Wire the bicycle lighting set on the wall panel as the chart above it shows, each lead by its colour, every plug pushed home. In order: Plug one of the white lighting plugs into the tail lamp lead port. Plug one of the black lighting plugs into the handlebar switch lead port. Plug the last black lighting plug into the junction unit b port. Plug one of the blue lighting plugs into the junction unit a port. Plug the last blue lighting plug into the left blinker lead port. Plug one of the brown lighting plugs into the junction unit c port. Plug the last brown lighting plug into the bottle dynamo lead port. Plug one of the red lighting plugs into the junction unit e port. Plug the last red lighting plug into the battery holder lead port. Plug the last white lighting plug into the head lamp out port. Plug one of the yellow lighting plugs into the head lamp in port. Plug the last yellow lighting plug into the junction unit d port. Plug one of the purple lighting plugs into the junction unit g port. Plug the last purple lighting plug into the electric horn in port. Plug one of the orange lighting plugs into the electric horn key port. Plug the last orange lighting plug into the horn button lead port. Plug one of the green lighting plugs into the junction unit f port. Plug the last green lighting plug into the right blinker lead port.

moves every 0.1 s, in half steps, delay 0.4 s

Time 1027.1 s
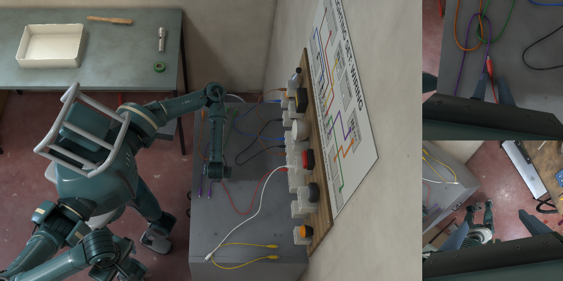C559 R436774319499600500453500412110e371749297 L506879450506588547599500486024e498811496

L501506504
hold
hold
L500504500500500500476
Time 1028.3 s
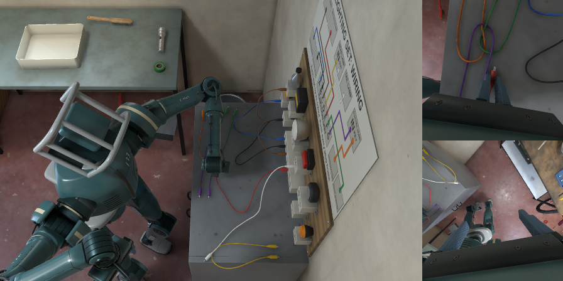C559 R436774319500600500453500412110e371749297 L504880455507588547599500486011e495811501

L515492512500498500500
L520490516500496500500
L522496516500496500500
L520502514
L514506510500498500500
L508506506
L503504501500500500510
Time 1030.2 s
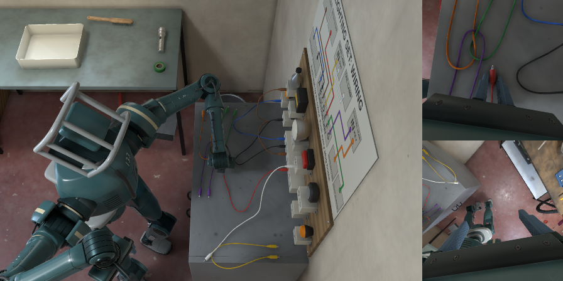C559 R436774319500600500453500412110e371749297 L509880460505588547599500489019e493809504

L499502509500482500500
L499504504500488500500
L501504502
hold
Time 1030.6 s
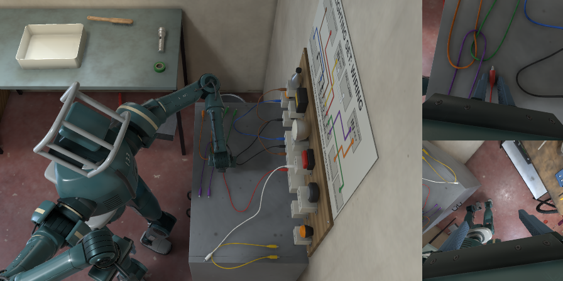C559 R436774319500600500453500412110e371749297 L510879461501588547600500497022e493809505

hold
L501504502501500502478
hold
hold
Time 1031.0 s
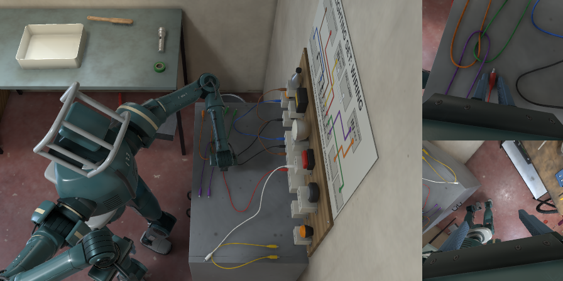C559 R436774319500600500453500412110e371749297 L509879462498588547600500505021e493809505

hold
L496504501500502500500
hold
hold
hold
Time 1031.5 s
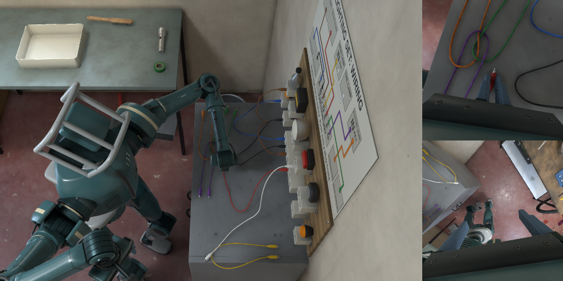C559 R436774319499600500453500412110e371749297 L510879462497588547600500505011e493809505

L499478496501506502500
L501450491500514500500
L508418493499532498500
L513400502500550500500
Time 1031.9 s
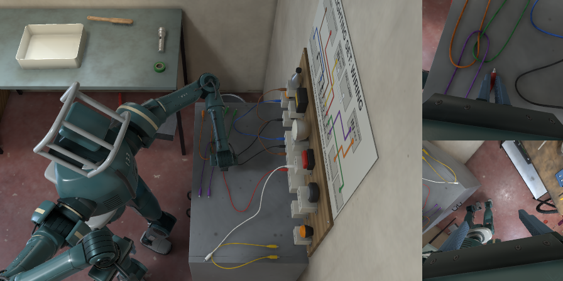C559 R436774319500600500453500412110e371749297 L510879462498588547600500504011e493809505

L517396511500560500500
L518402517500564500500
L519406519499568498500
L520406521501568497500
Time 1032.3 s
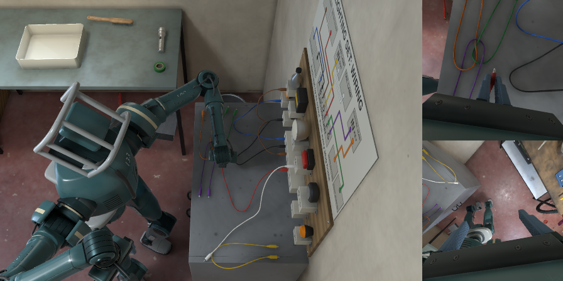C559 R436774319499600500453500412110e371749297 L511867461506589546599500488011e492807506

L525406523502568499500
L534406526502568499500
L545406533500566500500
L553404539500566500500
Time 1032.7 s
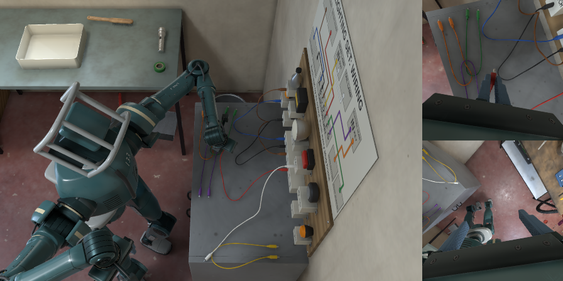C559 R436774319499600500453500412110e371749297 L514847464525589537583500444011e484801515

L561406543503568501500
L568412544504566501500
L585444545502554499500
L603482541500540500500
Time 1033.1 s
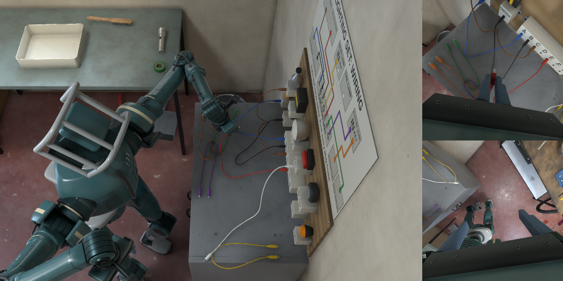C559 R436774319500600500453500412110e371749297 L523824472540590518542499409011e469798525

L612518531502522499500
L608540520
L590542509502502499500
L569534504
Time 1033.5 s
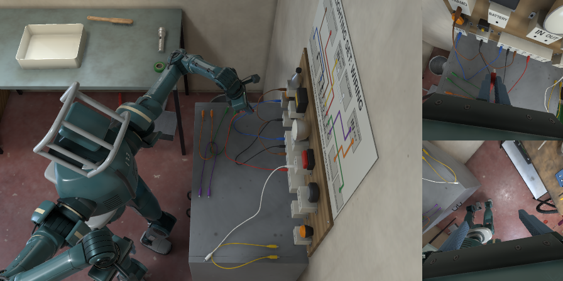C559 R436774319500600500453500412110e371749297 L539812482542591501504499400011e468798526

L544522500502500499500
L525514498
L510506499
hold
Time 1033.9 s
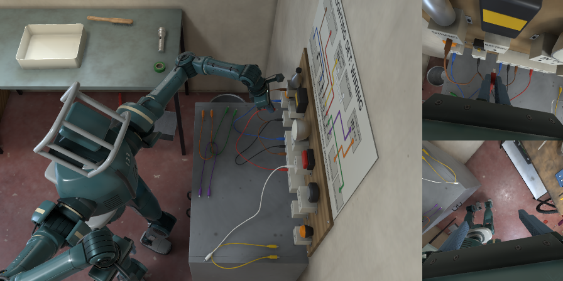C559 R436774319500600500453500412110e371749297 L557818485542591499500499400011e474797522

hold
hold
hold
L510504505
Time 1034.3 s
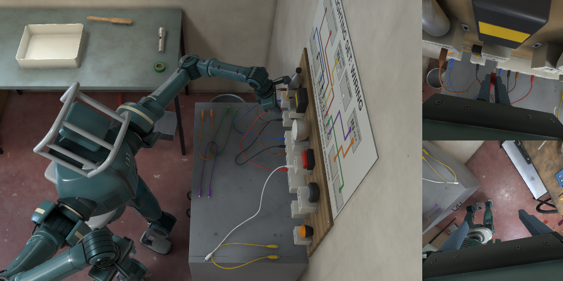C559 R436774319500600500453500412110e371749297 L562821485542591500500500400011e478797520

L522506509
L525506506
L520502502
L521500499
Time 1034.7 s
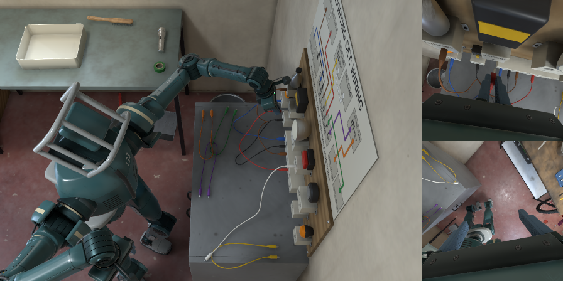C559 R436774319500600500453500412110e371749297 L562821485542591500500500400011e478797520

L523500500
L529502499
L534502499
L532502500
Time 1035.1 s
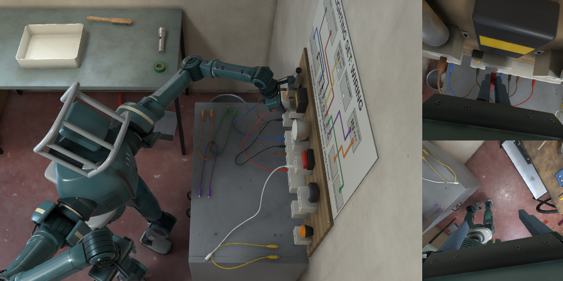C559 R436774319500600500453500412110e371749297 L566822487542591500500500400011e480798518

hold
hold
hold
L513500500
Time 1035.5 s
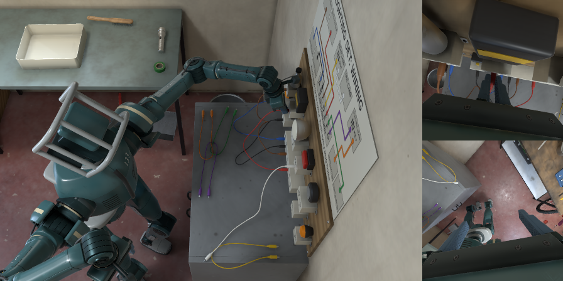C559 R435774319500600500453500412110e371749297 L569822487539592500500500400011e484797515

L504500501499500492511
L502498499
L502498499
L498500501
L496498501
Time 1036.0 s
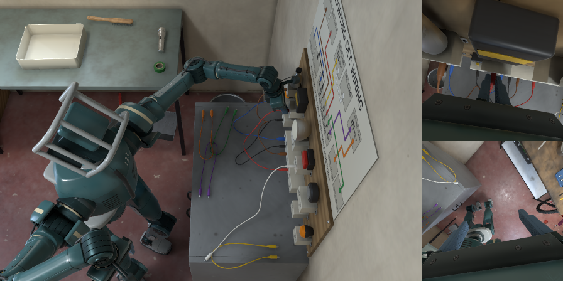C559 R436774319500600500453500412110e371749297 L569822487540592500500500400011e484797515

L481484500
L460466495500504500500
L432456475499514498500
L415462449499528498500
